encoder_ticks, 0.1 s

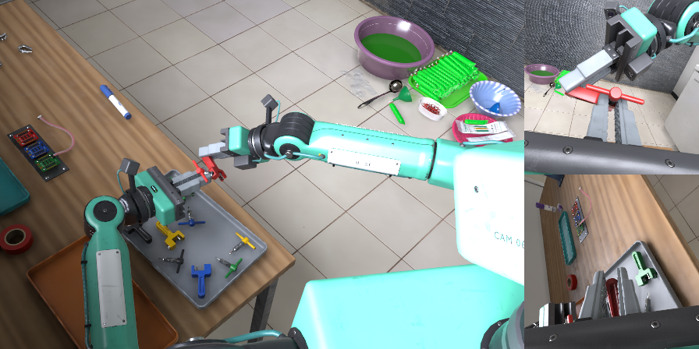R joints 65 10 -86 74 -115 28 61, 677 183 142, 35 74 -57, 24 -66 -71, 14. L joints 8 15 5 93 96 -68 -71, 607 201 153, 45 -89 -6, -89 -46 8, 9. Torso joints 725. Camera -38 265 964, 61 -18 -77, -16 -98 10
2784,2158,1069,2894,735,2363,2745,14,2141,2217,2104,3109,3137,1270,1245,9,725

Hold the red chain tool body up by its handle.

2785,2158,1070,2894,736,2363,2745,0,2141,2216,2103,3108,3136,1271,1244,0,725
